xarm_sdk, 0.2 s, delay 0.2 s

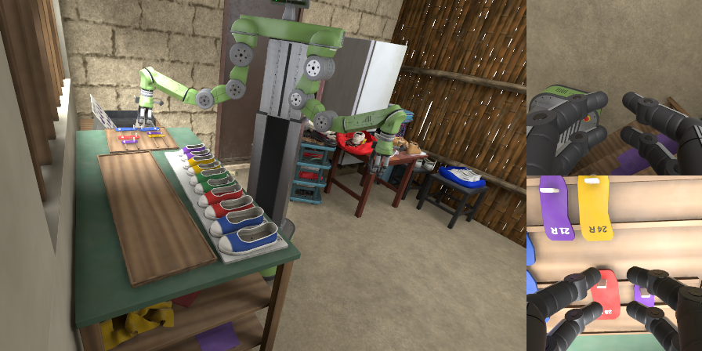R 274 -658 886, 12 -10 -99, 64 77 0, 23, tips 19 -19 147, 18 20 147, -18 19 147, -18 -20 147. L 200 563 930, 0 0 -100, 96 27 0, 12, tips 18 15 147, 18 -14 147, -18 -14 147, -18 14 147. Base. Camera 1498 451 1420, -86 -27 -44, -36 92 13
right.set_servo_cartesian([274.0, -657.6, 886.1, 179.9, 8.7, 139.9])
right.set_gripper_position(155)
right.move_thumb(18.5, -19.5, 146.7)
right.move_index(18.4, 19.6, 146.8)
right.move_middle(-18.4, 19.3, 146.5)
right.move_ring(-18.4, -19.6, 146.7)
left.set_servo_cartesian([199.8, 563.1, 930.3, -180.0, -0.2, 105.5])
left.set_gripper_position(84)
left.move_thumb(18.4, 14.6, 146.8)
left.move_index(18.4, -13.8, 146.6)
left.move_middle(-18.4, -14.2, 146.7)
left.move_ring(-18.4, 14.2, 146.7)
base.move(0.0, 0.0, 0.0)

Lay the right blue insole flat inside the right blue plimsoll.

right.set_servo_cartesian([229.4, -761.9, 881.0, 180.2, 11.1, 140.2])
right.set_gripper_position(154)
right.move_thumb(18.5, -18.9, 146.6)
right.move_index(18.4, 19.7, 146.8)
right.move_middle(-18.4, 19.4, 146.5)
right.move_ring(-18.4, -19.2, 146.6)
left.set_servo_cartesian([199.7, 562.6, 930.7, -180.0, -0.3, 105.5])
left.set_gripper_position(86)
left.move_index(18.4, -14.1, 146.8)
left.move_middle(-18.4, -14.5, 146.8)
left.move_ring(-18.4, 14.6, 146.8)
base.move(0.0, 0.2, 0.0)
